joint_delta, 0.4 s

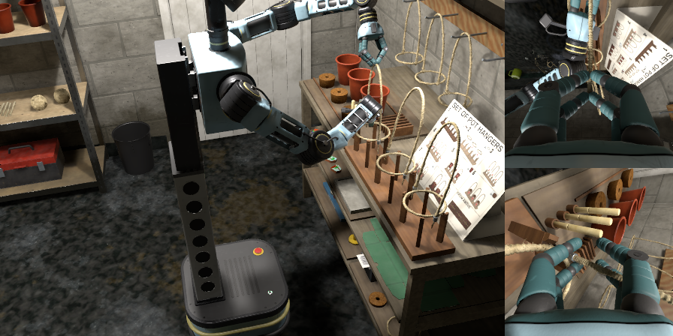R joints 46 12 -52 69 73 -49 -41, 588 79 905, 28 76 -59, 21 56 81, 18, tips 19 -17 131, 19 18 131, -19 18 131, -19 -16 131. L joints 96 20 -78 57 116 -84 -144, 582 26 1144, -2 -57 -82, 100 -6 1, 0, tips 19 10 130, 19 -6 129, -19 -6 130, -19 7 129. Torso joints 723. Base. Camera -102 -1537 1931, 12 80 -59, 98 -19 -7

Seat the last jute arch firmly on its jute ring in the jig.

R499503503508500499503508t500492501i500500500m500500500r500491502 L501501500502500499502500t500501500i500499500m500499500r500499500 B500500500
